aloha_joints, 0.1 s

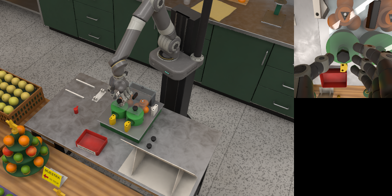R joints 6 20 9 117 -17 50 -112, 525 16 211, 0 0 -100, -25 97 0, 41, tips 0 -33 176, 30 31 178, 0 31 178, -30 31 178. Torso joints 811. Base. Camera 1385 1008 1572, -52 -46 -72, -69 72 4
[0.099, 0.345, 0.152, 2.049, -0.301, 0.873, -1.957, 0.27, 0.000, -0.033, 0.176, 0.030, 0.031, 0.178, 0.000, 0.031, 0.178, -0.030, 0.031, 0.178, 0.811, 0.000, 0.000, 0.000]

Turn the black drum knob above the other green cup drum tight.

[0.099, 0.346, 0.152, 2.048, -0.301, 0.873, -1.960, 0.27, 0.000, -0.033, 0.176, 0.030, 0.031, 0.178, 0.000, 0.032, 0.178, -0.030, 0.031, 0.178, 0.811, 0.000, 0.000, 0.000]
